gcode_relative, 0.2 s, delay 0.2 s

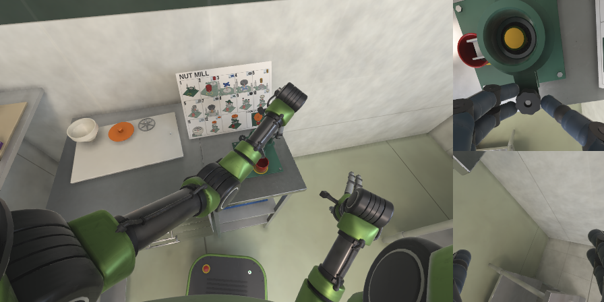R 387 -392 107, 69 -38 -62, 55 -30 78, 126, tips 0 -75 146, 12 74 147, -12 74 147. L 631 -159 134, -7 0 -100, 100 -3 -7, 24, tips 0 23 145, 12 -19 146, -12 -19 146. Base. Camera 103 4 778, 54 4 -84, 7 -100 0

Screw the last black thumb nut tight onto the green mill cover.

T2 G91 G1 X-0.2 Y0.4 Z-0.1 A0.0 B0.3 C25.0 S22.0
T2 M100 (thumb) 0.0 -2.5 1.1
T2 M100 (index) 0.0 2.9 1.0
T2 M100 (middle) 0.0 3.0 1.0
